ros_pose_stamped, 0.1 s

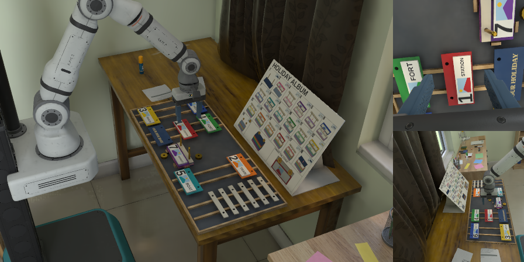R 518 -83 106, 0 -1 -100, -100 1 0, 66. Camera -32 -1389 1112, 32 73 -60, 92 -40 1
pose: {position: {x: 0.5182, y: -0.0829, z: 0.1065}, orientation: {x: 0.702, y: -0.712, z: 0.001, w: 0.004}}
gripper: {position: 0.0665}

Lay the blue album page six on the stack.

pose: {position: {x: 0.5445, y: -0.0356, z: 0.0952}, orientation: {x: 0.702, y: -0.712, z: 0.000, w: 0.001}}
gripper: {position: 0.0690}
